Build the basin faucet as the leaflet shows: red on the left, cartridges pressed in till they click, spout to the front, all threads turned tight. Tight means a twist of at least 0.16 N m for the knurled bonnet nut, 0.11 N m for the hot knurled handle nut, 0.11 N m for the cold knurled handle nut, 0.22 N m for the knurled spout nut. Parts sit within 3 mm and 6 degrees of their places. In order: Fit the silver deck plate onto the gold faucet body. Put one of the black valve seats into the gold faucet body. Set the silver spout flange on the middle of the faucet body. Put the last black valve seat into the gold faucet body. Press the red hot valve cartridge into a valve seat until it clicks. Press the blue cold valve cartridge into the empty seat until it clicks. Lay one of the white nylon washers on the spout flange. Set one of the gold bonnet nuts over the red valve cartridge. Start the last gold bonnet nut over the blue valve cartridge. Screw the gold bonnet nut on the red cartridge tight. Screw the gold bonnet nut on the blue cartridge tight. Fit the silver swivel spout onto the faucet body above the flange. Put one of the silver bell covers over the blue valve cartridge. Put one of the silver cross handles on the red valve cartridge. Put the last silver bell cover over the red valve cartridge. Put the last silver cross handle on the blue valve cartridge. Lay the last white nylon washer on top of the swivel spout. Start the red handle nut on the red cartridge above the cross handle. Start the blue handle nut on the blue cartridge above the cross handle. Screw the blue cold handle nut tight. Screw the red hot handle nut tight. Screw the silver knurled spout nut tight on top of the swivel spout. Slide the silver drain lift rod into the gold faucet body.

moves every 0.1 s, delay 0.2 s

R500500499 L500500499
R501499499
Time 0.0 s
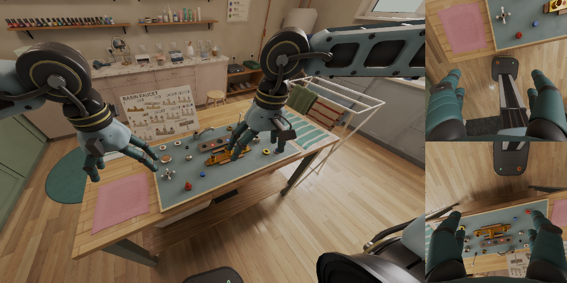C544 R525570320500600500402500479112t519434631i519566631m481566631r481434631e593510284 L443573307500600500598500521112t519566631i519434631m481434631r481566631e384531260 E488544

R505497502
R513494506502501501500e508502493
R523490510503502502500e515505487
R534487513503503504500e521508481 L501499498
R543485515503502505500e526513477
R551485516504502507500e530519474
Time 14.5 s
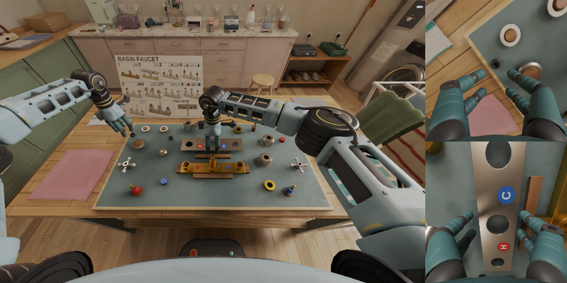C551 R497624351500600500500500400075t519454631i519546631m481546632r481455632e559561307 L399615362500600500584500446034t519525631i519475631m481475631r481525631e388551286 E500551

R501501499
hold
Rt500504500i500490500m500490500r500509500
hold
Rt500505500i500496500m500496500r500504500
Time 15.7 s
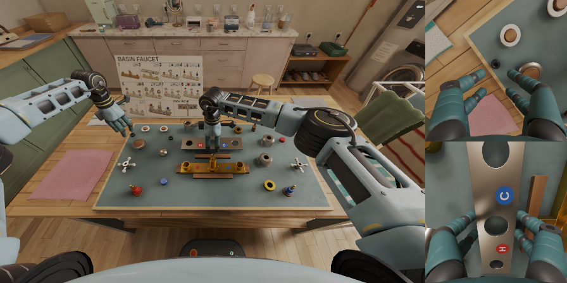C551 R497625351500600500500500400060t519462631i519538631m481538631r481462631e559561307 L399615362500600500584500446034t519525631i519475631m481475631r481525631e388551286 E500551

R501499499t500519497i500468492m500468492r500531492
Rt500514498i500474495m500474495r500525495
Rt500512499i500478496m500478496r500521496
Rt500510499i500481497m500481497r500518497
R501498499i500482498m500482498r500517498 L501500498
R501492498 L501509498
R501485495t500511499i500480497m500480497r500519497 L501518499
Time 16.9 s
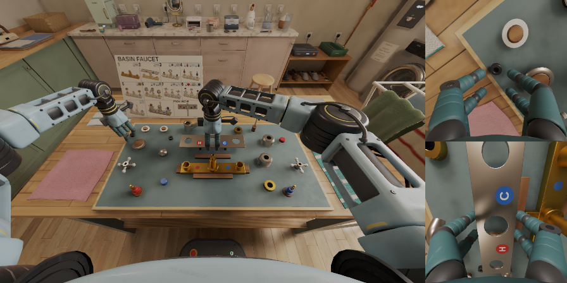C551 R497613346500600500500500400060t519462631i519538631m481538631r481462631e563556307 L398625362500600500584500446034t519525631i519475631m481475631r481525631e390555287 E500551

R502461455 L501502498t500488500i500513500m500512500r500487500
R502486449 L501501498t500495499i500504499m500503499r500496499
R503510449 L500501499500500500500t500494498i500508497m500508497r500492497
R502531459 Lt500490496i500515493m500513494r500488494
R502540473 Lt500488495i500519492m500517493r500484493
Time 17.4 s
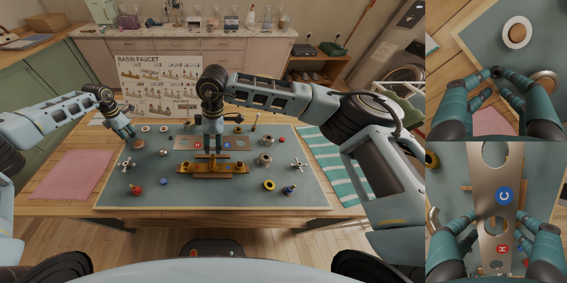C551 R497601328500600501499501400060t519462631i519538631m481538631r481462631e570551307 L398626363500600500584500446018t519517631i519483631m481485631r481514631e389555288 E500551

R501537486 Lm500512494
R501528493 Lt500488495m500508496
R501518497 Lt500488496
R501510498 Li500518493
hold
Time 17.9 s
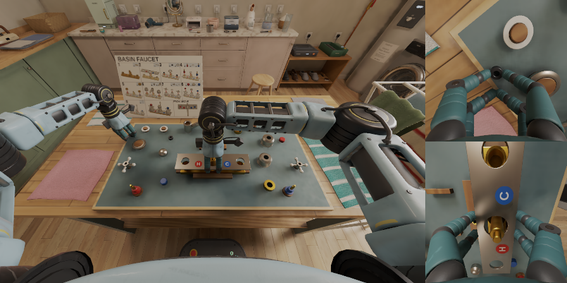C551 R497615321501600500500500400060t519462631i519538631m481538631r481462631e572557306 L398626363500600500584500446015t519516630i519485630m481494627r481506628e390555287 E500551

R501501499
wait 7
R500500499
R500501499
R500502499
R501503499
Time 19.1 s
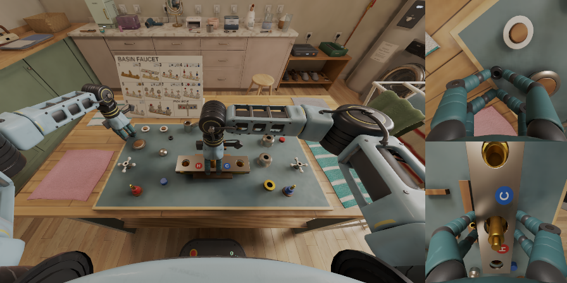C551 R497617321500600500500500400060t519462631i519538631m481538631r481462631e572558306 L398626363500600500584500446015t519516631i519485631m481494627r481506628e390555288 E500551

hold
R501501500
hold
R500500499
R500500498
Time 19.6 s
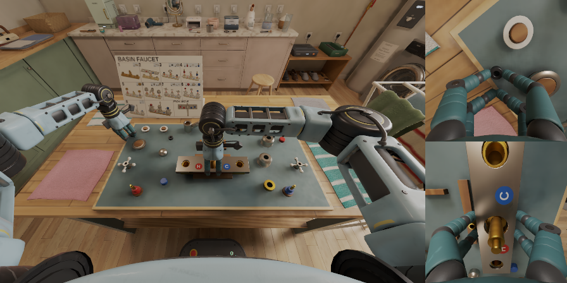C551 R497618321500600500500500400060t519462631i519538631m481538631r481462631e572558306 L398626363500600500584500446015t519516631i519485631m481494627r481506628e390555288 E500551

R501500497
R502500498
R503500499
R502500500
R501500500
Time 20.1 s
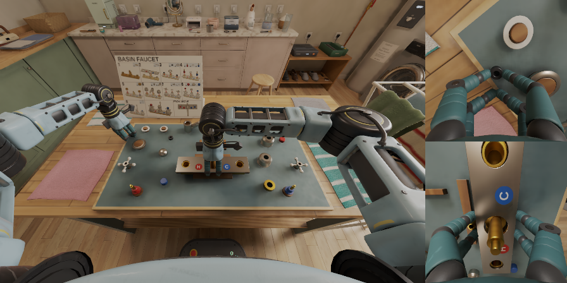C551 R497618321500600500500500400060t519462631i519538631m481538631r481462631e572559306 L398626363500600500584500446015t519516631i519485631m481494627r481506628e390555288 E500551

R500501500
R500502499
hold
hold
hold
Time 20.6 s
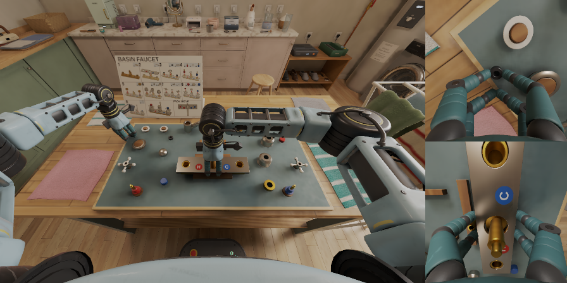C551 R497619321500600500500500400060t519462631i519538631m481538631r481462631e572559306 L398626363500600500584500446015t519516631i519485631m481494627r481506628e390555288 E500551

R501503499
R501506499
R501510499
R501510499
R501509499
R501506499
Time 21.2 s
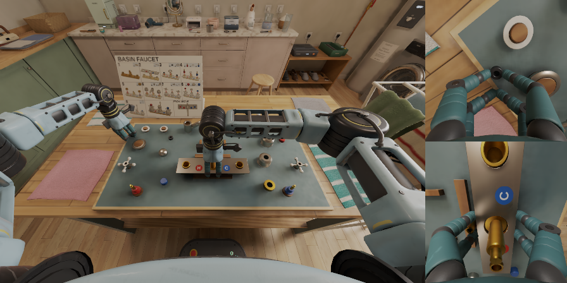C551 R497621321500600499500499400060t519462631i519538631m481538631r481462631e572560306 L398626363500600500584500446015t519516631i519485631m481494627r481506628e390555288 E500551

hold
R501501499
hold
hold
Rt500506500i500490499m500490499r500510499 L503494497
Rt500501500i500501500m500501500r500501500 L506487496
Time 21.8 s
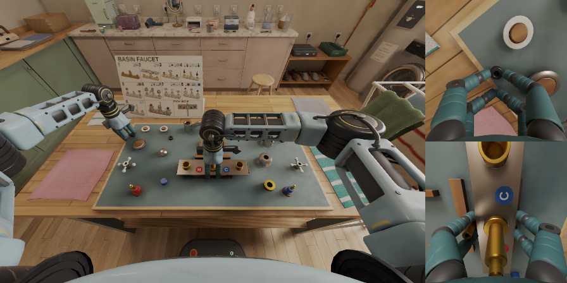C551 R497624321500600499500499400060t519462631i519538631m481538631r481462631e572561306 L398626363500600500584500446015t519516631i519485631m481494627r481506628e390555288 E500551

Rt500498500i500502500m500502500r500498500 L514478491500496500500
R501499499t500496500i500504500m500504500r500496500 L524472486500490500500t500489496i500519492
R501492498t500495500i500504500m500504500r500495500 L534468479500483500500
R502483499 L543466475500478500500e493485492
R503469499 L549471471499473500500e495485493
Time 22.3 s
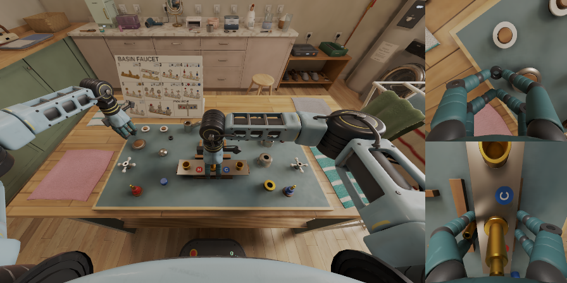C551 R497624321500600499500499400066t519459631i519541631m481541631r481459631e572561305 L404619359500600500587500451015t519516631i519484631m481494627r481506628e388553285 E500551

R507458498t500507500i500494500m500494500r500506500 L552478469499470500500
R517451496500502500500t500513500i500488500m500488500r500512500 L553486468499468499500
R530450494500503500500t500513500r500512500 L553492468499468499500
R545459491500504500500t500512500i500488500m500488500r500512500 L552496469499467499500
R556472488500505500500t500501500i500498500m500498500r500502500 L552498469499467499500
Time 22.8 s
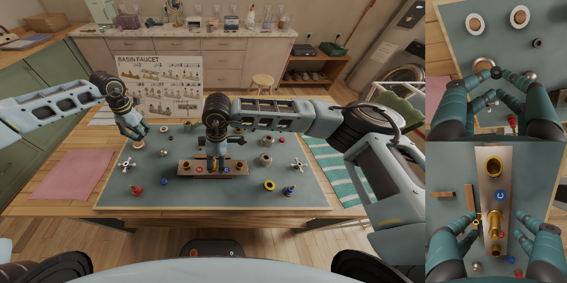C551 R502606320500600500498500400052t519466631i519535631m481535631r481465631e577553305 L426610346500600501600500495015t519516631i519484631m481494627r481506628e385548282 E500551

R563485487499505499500t500509498i500485497m500485497r500515497 L552499470499467500500
R566493486499506499500t500504500i500495500m500495500r500505500 L552499470499467500500
R567497486499506499500r500505500e555498458 L552500469499468500500e516494516
R567499486499506499500t500509498i500485496m500485496r500515496 L553500468500468499500
R567499486499506499500t500500501i500501500m500501500r500500501 L555501466500469499500
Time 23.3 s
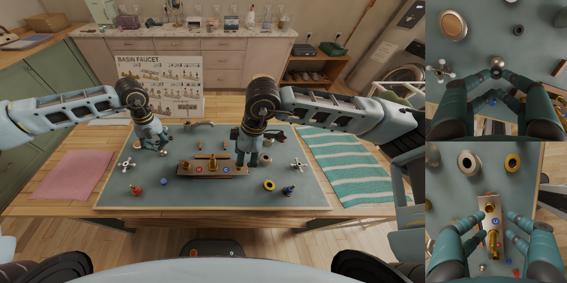C551 R527599315499600500490500400033t519475630i519524631m481524631r481475631e600551292 L448609334499600500590501543015t519516631i519484631m481494627r481506628e389546286 E500551

R567499485499506499500 L555502466500471499500
R567500485499505499500r500493502 L551504469499476499500
R566500486499505499500i500504501m500504501 L544506473499482499500
R561500487500504499500t500499500 L531509481499489499500
R553499488500504499500 L518512488500494500500
